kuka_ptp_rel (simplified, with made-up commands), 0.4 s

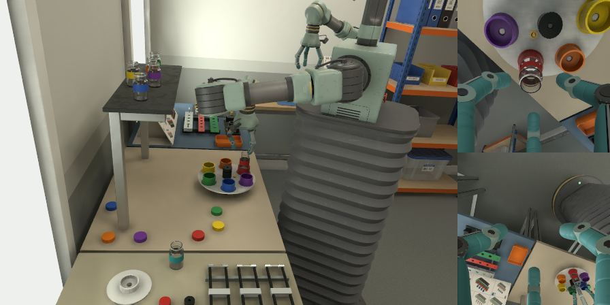R joints 104 86 -73 126 -132 150 48, 294 -429 1222, 0 0 -100, -40 92 0, 73, tips 0 -44 146, 39 22 146, -38 22 146. L joints 78 32 -97 125 -135 94 88, 369 79 980, 0 -11 -99, 93 37 -4, 64, tips 0 40 147, 34 -20 147, -35 -20 146. Torso joints 494. Base. Camera -57 1203 1539, 36 -82 -44, -90 -43 7

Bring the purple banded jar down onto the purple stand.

R: PTP_REL {A1 -0.09, A2 0.03, A3 0.00, A4 0.00, A5 0.06, A6 -0.15, A7 0.06}
R: GRIP(73.1)
L: PTP_REL {A1 7.32, A2 5.71, A3 5.20, A4 -2.48, A5 8.54, A6 5.27, A7 3.66}
L: GRIP(65.9)
